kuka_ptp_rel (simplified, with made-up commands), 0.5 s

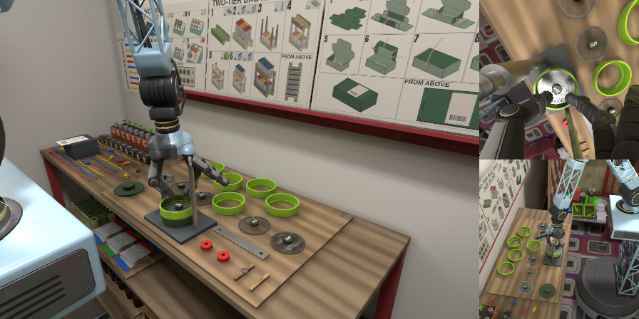R joints -23 33 3 130 -15 14 69, 514 211 889, 6 0 -100, 87 -49 6, 22, tips 0 -24 176, 30 123 159, 0 22 178, -30 125 157. Torso joints 557. Base. Camera 81 -400 1275, 69 62 -38, 66 -75 -2

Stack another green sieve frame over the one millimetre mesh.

PTP_REL {A1 2.37, A2 -0.22, A3 1.48, A4 -3.06, A5 0.20, A6 3.33, A7 -2.36}
GRIP(36.6)
SET_thumb({thumb_x 0.0, thumb_y -8.5, thumb_z 0.0})
SET_middle({middle_x 0.0, middle_y 8.4, middle_z -0.1})
